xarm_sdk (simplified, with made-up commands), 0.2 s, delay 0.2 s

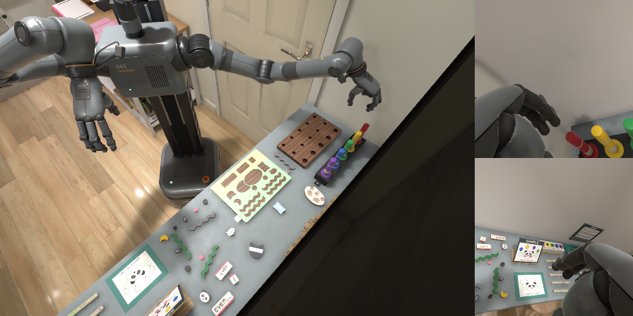R 498 2 462, 0 0 -100, 100 0 0, 96, tips 17 -13 122, 29 106 123, 6 107 125, -18 107 121. L 301 817 254, 2 3 -100, -45 -89 -3, 50, tips 16 -13 124, 27 -80 124, 6 -80 125, -13 -40 66. Base. Camera 935 311 967, -53 2 -85, 8 100 -3
right.set_servo_cartesian([497.6, 1.6, 461.8, -180.0, 0.0, 90.0])
right.set_gripper_position(850)
right.move_thumb(16.8, -12.7, 121.9)
right.move_index(29.1, 106.0, 123.5)
right.move_middle(5.6, 107.0, 124.6)
right.move_ring(-18.0, 106.8, 121.1)
left.set_servo_cartesian([301.3, 816.7, 254.2, -178.1, -0.3, -26.8])
left.set_gripper_position(443)
left.move_thumb(16.4, -13.4, 123.9)
left.move_index(26.6, -80.1, 124.3)
left.move_middle(5.6, -79.8, 124.5)
left.move_ring(-13.1, -40.2, 66.4)
base.move(0.0, 0.0, 0.0)

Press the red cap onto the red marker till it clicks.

right.set_servo_cartesian([498.3, 2.3, 461.5, -180.0, 0.0, 90.0])
left.set_servo_cartesian([299.7, 811.7, 255.9, -178.5, -0.4, -26.8])
left.set_gripper_position(441)
left.move_thumb(16.6, -13.6, 123.9)
left.move_index(26.7, -80.3, 124.3)
left.move_ring(-13.3, -40.2, 66.6)
base.move(0.3, 0.0, 0.0)
